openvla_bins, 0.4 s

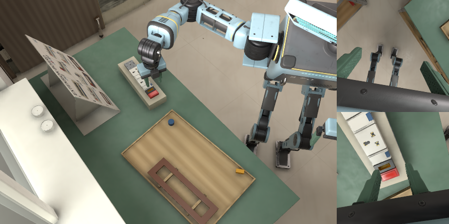R -65 -133 1378, 3 52 86, 92 -36 18, 46. L 528 107 1017, 4 52 85, -97 -17 15, 110. Base. Camera 1204, -4 -52 -85

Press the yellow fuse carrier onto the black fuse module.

179 177 94 129 141 148 106 128 128 128 128 128 128 255 128 128 128
